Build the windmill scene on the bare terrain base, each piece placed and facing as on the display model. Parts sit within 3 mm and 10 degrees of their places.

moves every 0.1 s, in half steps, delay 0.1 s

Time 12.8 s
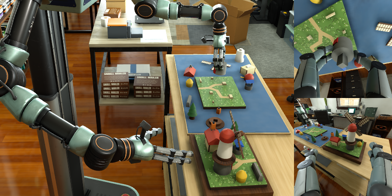C532 R519667453582529550553497415126t500425646i512574647m488574647e407614454 L588687618513599489547504588046t500532645i512468646m488469646e501622634

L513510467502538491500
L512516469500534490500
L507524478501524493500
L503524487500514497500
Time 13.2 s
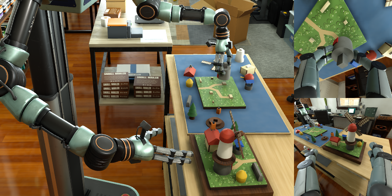C532 R519667453582529550553497415126t500425646i512574647m488574647e407614454 L591692611515598486567500574046t500532645i512468646m488469646e503622629

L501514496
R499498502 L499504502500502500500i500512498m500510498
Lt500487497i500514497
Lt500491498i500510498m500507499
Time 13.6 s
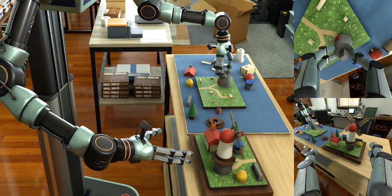C532 R519667453582529550553497415126t500425646i512574647m488574647e407614454 L591693610515598486569500573032t500524644i512474645m488477645e504622628

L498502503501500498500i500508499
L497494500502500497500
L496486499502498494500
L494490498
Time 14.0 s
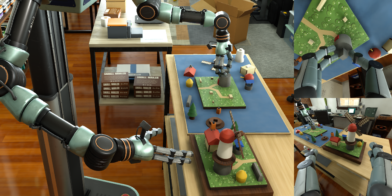C532 R520667453581529550553497415126t500425646i512574647m488574647e407614454 L591691610517598487568498573023t500519643i512476646m488482644e502623628

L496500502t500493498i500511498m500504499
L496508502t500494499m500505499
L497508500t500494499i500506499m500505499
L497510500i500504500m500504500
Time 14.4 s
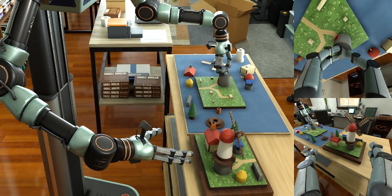C532 R519667453582529550553497415126t500425646i512574647m488574647e407614454 L591692611518597487568497573012t500515642i512486643m488486644e502623629

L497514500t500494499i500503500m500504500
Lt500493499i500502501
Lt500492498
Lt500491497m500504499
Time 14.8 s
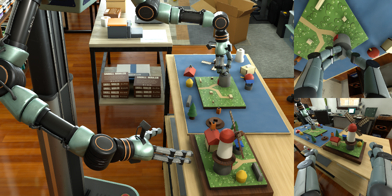C532 R519667453582529550553497415126t500425646i512574647m488574647e407614454 L591692611519597487568497573010t500515643i512489643m488487644e502623628

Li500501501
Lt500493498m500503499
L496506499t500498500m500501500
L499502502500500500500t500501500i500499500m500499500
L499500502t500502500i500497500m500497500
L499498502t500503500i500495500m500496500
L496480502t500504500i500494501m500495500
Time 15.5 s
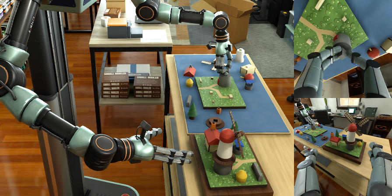C532 R520667453582529550553497415126t500425646i512574647m488574647e407614454 L591692611518598487568497573015t500518644i512487643m488485644e502623628

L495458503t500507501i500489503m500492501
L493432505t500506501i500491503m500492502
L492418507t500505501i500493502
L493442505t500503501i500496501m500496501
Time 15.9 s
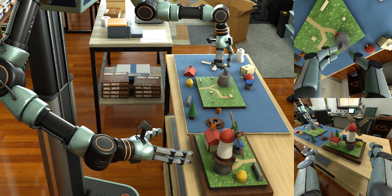C532 R519667453582529550553497415126t500425646i512574647m488574647e407614454 L590680611519597487568496573031t500525645i512477646m488477646e501623632

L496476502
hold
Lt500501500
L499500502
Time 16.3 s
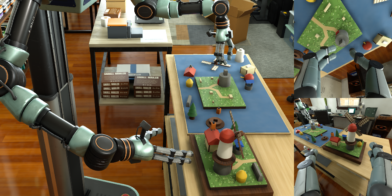C532 R520667453581529550553497415126t500425646i512574647m488574647e407614454 L590677612518597487568497573035t500527645i512475646m488475646e501623633

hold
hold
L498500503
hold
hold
